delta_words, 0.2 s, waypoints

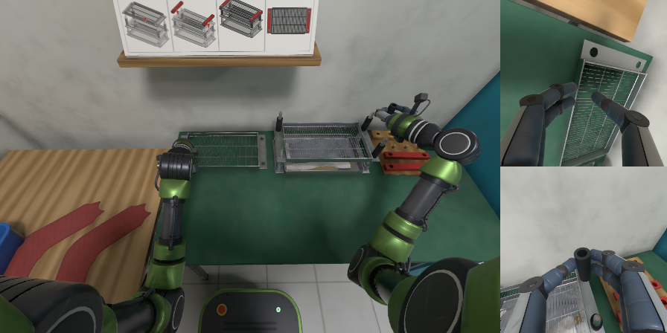R 437 466 536, 20 38 90, 98 0 -21, 16, tips 0 -17 145, 12 16 147, -12 16 147. L -215 656 480, -5 93 37, -15 -38 91, 22, tips 0 20 146, 12 -18 147, -12 -19 146. Base. Head 0 55. Camera 1509, 0 82 57, 100 0 0

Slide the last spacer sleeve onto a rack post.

R left 64 up 3 near 6 ccw 6 close 15t500508498i500493498m500494498 L right 0 open 1t500500500i500500500m500500500 B500500500
